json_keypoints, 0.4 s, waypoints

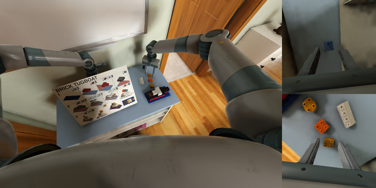R 699 -131 30, 0 0 -100, 50 87 0, 56. L 594 269 52, 0 0 -100, -92 -39 0, 56. Base. Head -5 61. Camera 123 -5 717, 48 -4 -87, -9 -100 0
{"right": {"points": [698.4, -131.1, 150.1, 679.6, -163.8, 29.9, 717.8, -97.6, 30.3]}, "left": {"points": [594.1, 268.8, 171.5, 559.0, 254.5, 51.5, 628.7, 284.2, 51.5]}, "base": [0.0, 0.0, 0.000], "head": [-0.086, 1.058]}

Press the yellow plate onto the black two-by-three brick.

{"right": {"points": [698.9, -131.0, 134.0, 679.9, -163.7, 13.9, 718.1, -97.6, 14.1]}, "left": {"points": [594.2, 268.9, 171.4, 559.1, 254.6, 51.4, 628.8, 284.3, 51.4]}}
